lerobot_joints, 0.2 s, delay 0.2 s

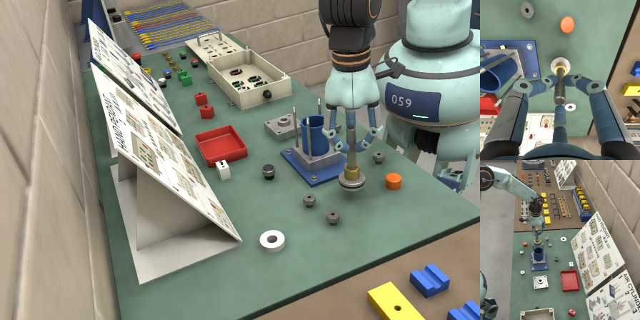R joints -10 29 102 -1 45 -25, 489 87 123, -1 0 -100, 81 59 -1, 11, tips 0 -13 146, 11 7 146, -12 7 146. Torso joints 313. Base. Camera 1046 455 546, -52 -65 -55, -71 69 -15
{"j1.pos": -10.1, "j2.pos": 28.7, "j3.pos": 101.7, "j4.pos": -1.3, "j5.pos": 45.4, "j6.pos": -25.4, "grip.pos": 7, "thumb_x.pos": 0.0, "thumb_y.pos": -12.8, "thumb_z.pos": 146.4, "index_x.pos": 11.2, "index_y.pos": 6.7, "index_z.pos": 146.1, "middle_x.pos": -12.1, "middle_y.pos": 7.3, "middle_z.pos": 146.1, "t1.pos": 313.1, "forward.pos": 0.0, "left.pos": 0.0, "turn_left.pos": 0.0}

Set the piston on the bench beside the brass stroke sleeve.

{"j1.pos": -10.2, "j2.pos": 31.6, "j3.pos": 102.6, "j4.pos": -1.2, "j5.pos": 41.2, "j6.pos": -25.3, "grip.pos": 0, "thumb_x.pos": 0.0, "thumb_y.pos": -4.8, "thumb_z.pos": 142.4, "index_x.pos": 2.2, "index_y.pos": 0.7, "index_z.pos": 141.1, "middle_x.pos": -3.1, "middle_y.pos": 0.3, "middle_z.pos": 141.1, "t1.pos": 313.2, "forward.pos": 0.0, "left.pos": -0.1, "turn_left.pos": 0.0}
